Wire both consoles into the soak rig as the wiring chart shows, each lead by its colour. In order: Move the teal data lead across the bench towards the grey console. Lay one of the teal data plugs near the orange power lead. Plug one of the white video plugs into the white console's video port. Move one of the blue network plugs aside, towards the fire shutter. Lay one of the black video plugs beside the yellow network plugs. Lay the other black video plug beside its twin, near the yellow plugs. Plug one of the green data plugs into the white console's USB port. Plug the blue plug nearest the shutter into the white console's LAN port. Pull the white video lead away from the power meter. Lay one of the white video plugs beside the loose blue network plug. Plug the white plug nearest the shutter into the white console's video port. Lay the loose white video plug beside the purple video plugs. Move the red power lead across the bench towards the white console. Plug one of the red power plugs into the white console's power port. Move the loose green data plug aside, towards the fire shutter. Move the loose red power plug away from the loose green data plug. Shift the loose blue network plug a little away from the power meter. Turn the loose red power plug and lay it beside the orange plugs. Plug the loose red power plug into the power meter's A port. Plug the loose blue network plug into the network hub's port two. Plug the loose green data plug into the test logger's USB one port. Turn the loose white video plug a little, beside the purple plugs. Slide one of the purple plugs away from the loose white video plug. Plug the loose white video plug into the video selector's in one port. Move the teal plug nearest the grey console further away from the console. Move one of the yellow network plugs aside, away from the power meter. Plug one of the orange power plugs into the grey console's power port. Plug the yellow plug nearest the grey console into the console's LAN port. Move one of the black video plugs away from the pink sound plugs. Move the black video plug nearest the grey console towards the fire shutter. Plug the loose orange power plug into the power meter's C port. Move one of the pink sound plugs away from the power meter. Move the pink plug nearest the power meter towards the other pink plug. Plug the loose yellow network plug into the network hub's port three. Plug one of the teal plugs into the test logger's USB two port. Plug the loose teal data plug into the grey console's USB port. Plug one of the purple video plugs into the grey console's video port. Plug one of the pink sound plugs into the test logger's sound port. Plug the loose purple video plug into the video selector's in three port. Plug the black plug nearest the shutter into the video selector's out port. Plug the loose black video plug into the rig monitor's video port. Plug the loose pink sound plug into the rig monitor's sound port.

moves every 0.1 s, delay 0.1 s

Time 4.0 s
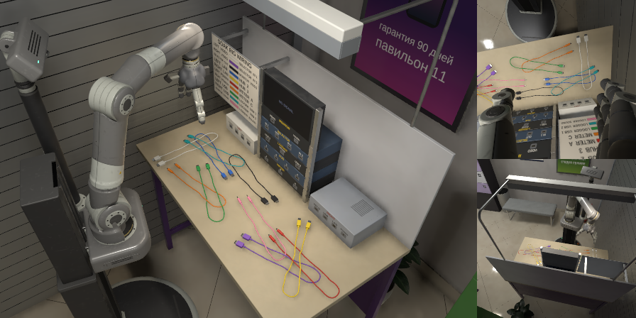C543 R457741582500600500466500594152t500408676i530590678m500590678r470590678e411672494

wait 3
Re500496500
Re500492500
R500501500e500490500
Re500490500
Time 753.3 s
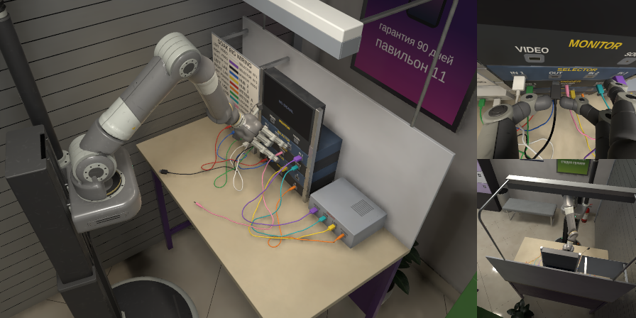C543 R527779574564573525545490411012t500480658i530595676m500515660r470608670e457647507

R500500500501499501500
R502500499505495503500
R503500498507492505500t500504497
R504499498505494504500t500505497m500493496
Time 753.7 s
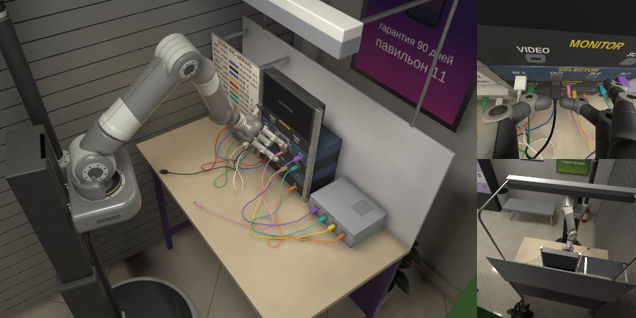C543 R527779575562573529548494413012t500480659i530594676m500515660r470608670e459647504

R504499501t500506496m500491495
R503500504501499500500t500505497m500493496
R504500504m500494497
R504500501
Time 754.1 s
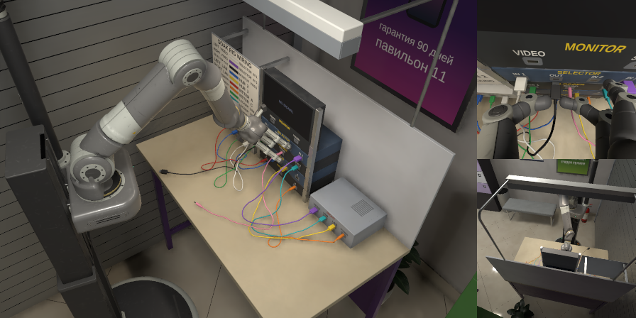C543 R528779575558574535553499415012t500480658i530594676m500515660r470608670e462648499

R502500501
R501500501t500504498
hold
R501500500
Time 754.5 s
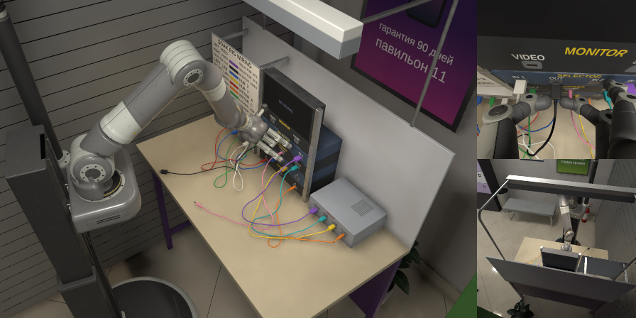C543 R529779575558573536553499415012t500480658i530594676m500515660r470608670e462649499

hold
Rt500505497i500501500m500493496
R500501500502500497500t500506497m500491496
R500501499504500493500m500490495
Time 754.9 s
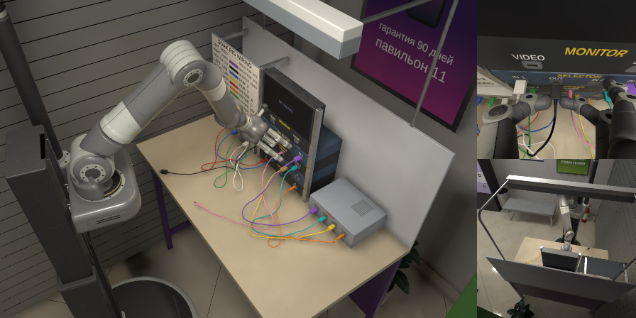C543 R530779576558573536553499415012t500480658i530595676m500515660r470608670e462649499

R500501499505501492500t500508496m500488494
R500500500505501492500t500506497i500499500m500490495
R500501501506500490500t500508496m500488494
R500502500508500488500t500507496m500490494
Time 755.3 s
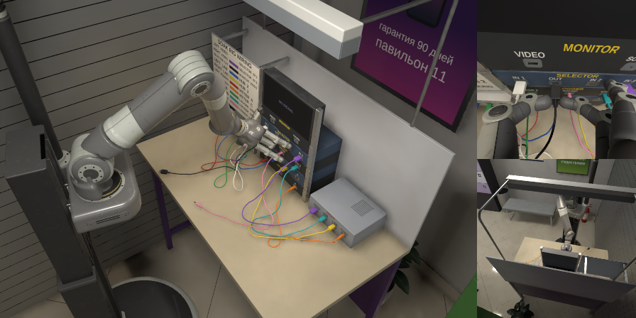C543 R530779575567563540552499415012t500480658i530594676m500515660r470608670e467653495

R500502500509500487500t500508496m500488494
R501501500509500486500t500509495m500486492
R500502501509500486500t500510494m500485491
R501502501508500488500t500511494m500483490
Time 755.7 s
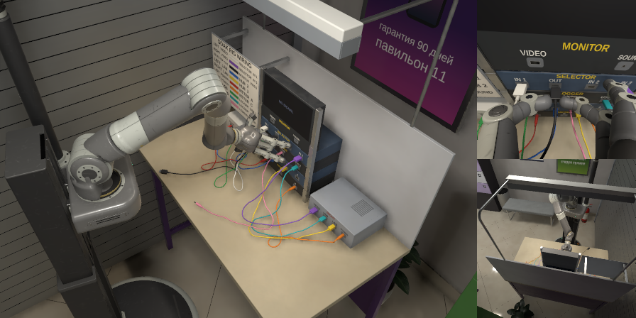C543 R530779575577543547552499415012t500480658i530594676m500515660r470608670e475664491

R502501501505500492500t500512493m500481489
R504500502
R505501503501500499500
R506501503
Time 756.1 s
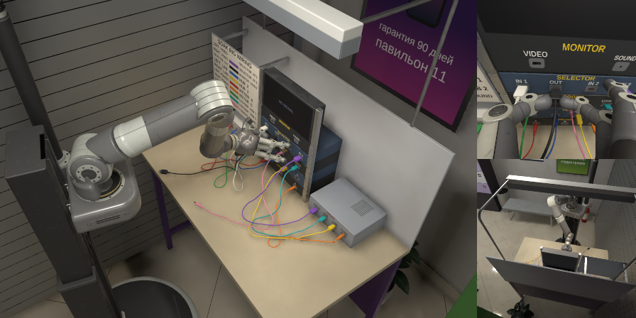C543 R530779576581533549552500415012t500480658i530594676m500515660r470608670e480672490

R508500503
R508500504
R509500505
R509501505
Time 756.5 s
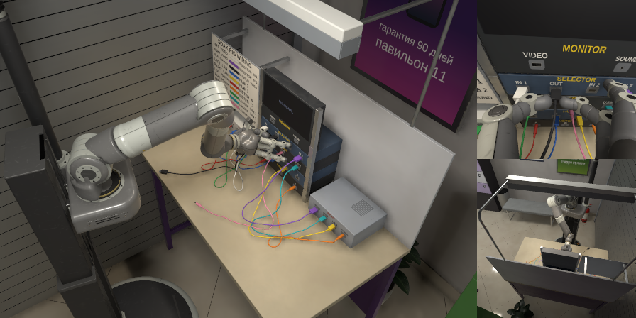C543 R531779576580533550552500415012t500480658i530594676m500515660r470608670e480673490

hold
hold
hold
R504500502t500506497m500490495
R502500501t500499500m500499500
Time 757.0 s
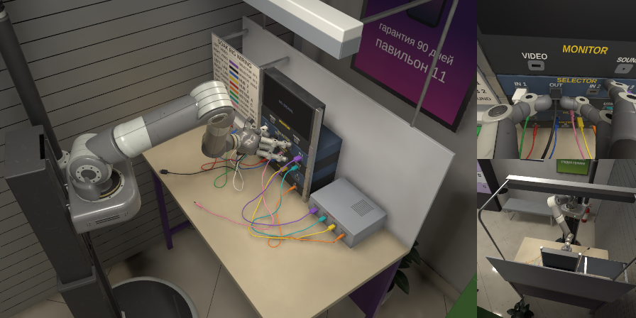C543 R531779577581532550552500415012t500480658i530594676m500516660r470608670e480673490

R500500500t500498500m500501500
R498500499t500497500m500503500
R495497497t500496500m500505500
R492494495i500510495m500506500r500506496
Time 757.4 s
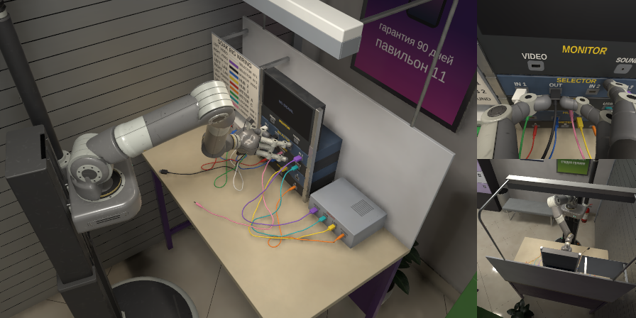C543 R531779577581532549552500415015t500478658i530594676m500516660r470608670e480673490

R487487493i500520489r500507495
R480483491499499500500
R472486491499493501500i500515490r500506496
R467492492498486502500i500511492r500505496
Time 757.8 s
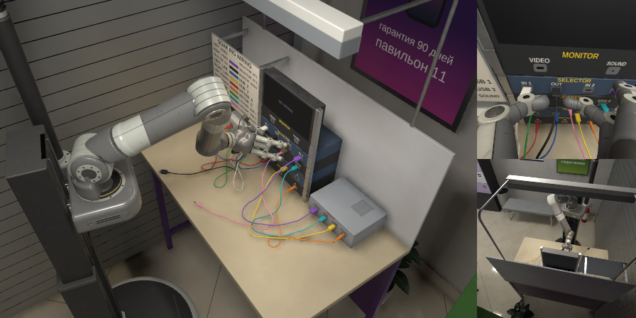C543 R525774574580533550553500415023t500476658i530611667m500522660r470613667e477667488

R467499493497483502500i500509493r500507495
R468504495497482502500i500507495r500508493
R466508497497481502500r500506494
R463512497496480502500r500505496
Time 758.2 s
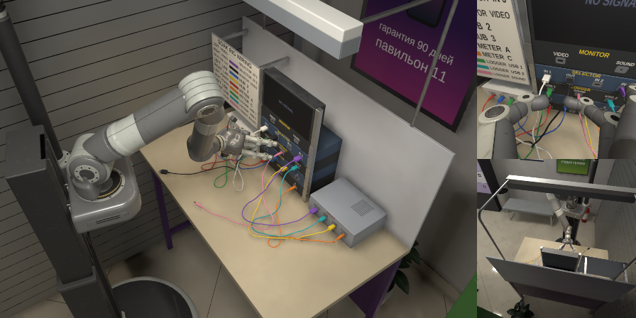C543 R510772571566537565571498429024t500475658i530623659m500522660r470621661e474660481

R462514497496480502500
R462515498496481501500
R463515499496481501500
R464515500496481501500e501501499
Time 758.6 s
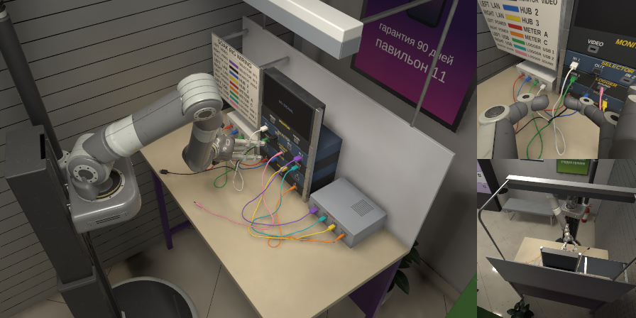C543 R493778571545542579588496453024t500475658i530625657m500522660r470623659e474659477

R467514500496481501500e501501502
R469513501496481501500e501501503
R471513501496481500500e501501504
R472513501496480500500e500502506
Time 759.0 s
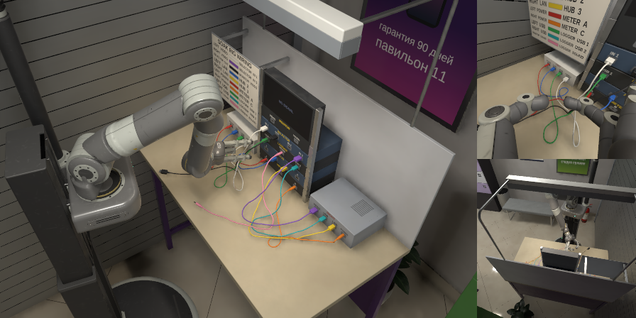C543 R478784571521547586598495479024t500475658i530625657m500522660r470623658e474660477

R474512502496480500500
R476511502496481499500
R477512503496481499500
R477512503496481499500
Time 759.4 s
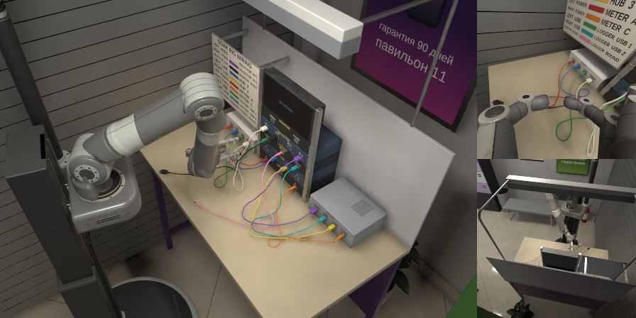C543 R465789572497552586599493508024t500475658i530625657m500522660r470623658e474661480

R477512504496481498500
R476512505496481497500
R476512506496482498500
R476512506496482498500
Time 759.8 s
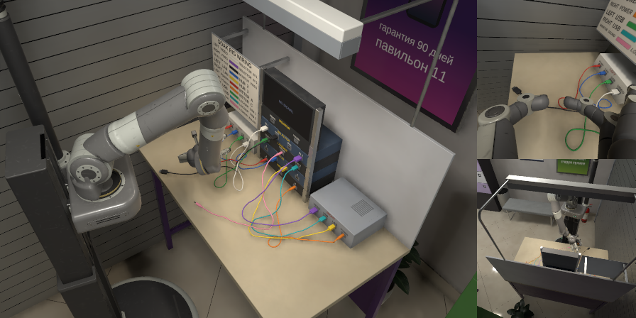C543 R454795573475556579593491536024t500475658i530625657m500522660r470623658e475662487

R475513506497481497500
R473513507498481497500
R473514508498482497500
R473514509497482496500
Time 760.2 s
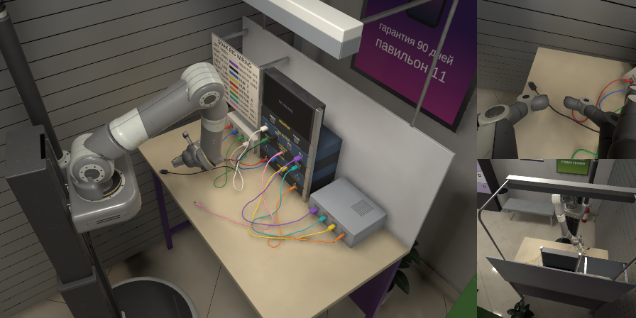C543 R442801576456561566578489561024t500475658i530625657m500522660r470623658e474665499

R474515509497482496500
R475515508498482496500
R477516507499482496500
R479518507499482496500
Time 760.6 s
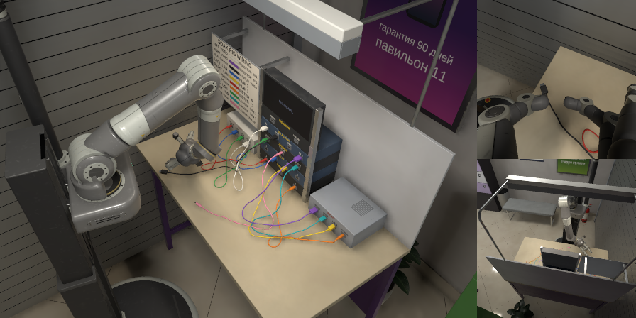C543 R431807579444565550558488581024t500475658i530625657m500522660r470623658e469668515

R479524507499485497500
R481530506499489498500
R487530504499494498500
R493525502
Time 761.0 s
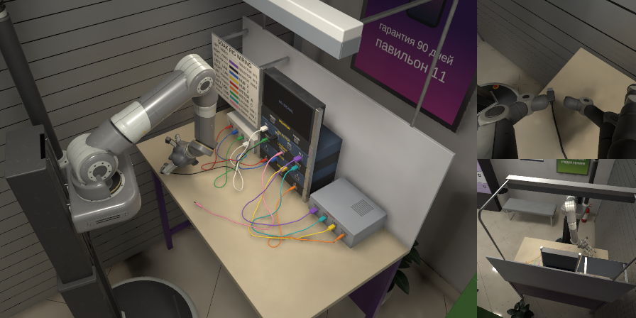C543 R421818582436568536537486592024t500475658i530625657m500522660r470623658e465676529

R497514500
hold
R501500500
R500500500
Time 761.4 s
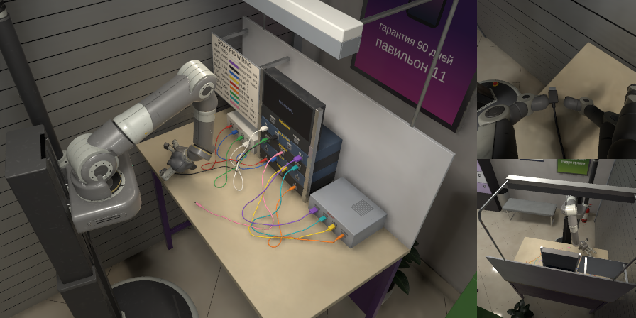C543 R419825582437569534535487593024t500475658i530625657m500522660r470623658e466682532

R500501500
R499506500
R499512501500499500500
R500513500
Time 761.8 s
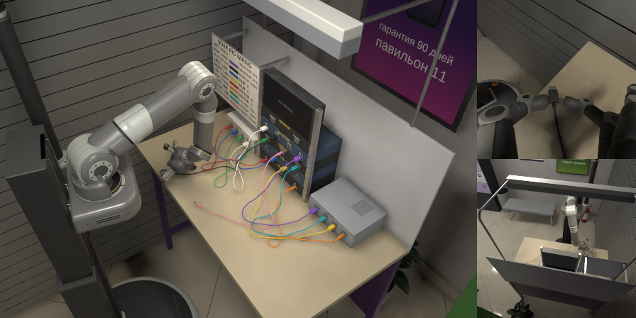C543 R419827583437569534535487593024t500475658i530625657m500522660r470623658e466683532

R501512500
R501509500
R500506499
hold
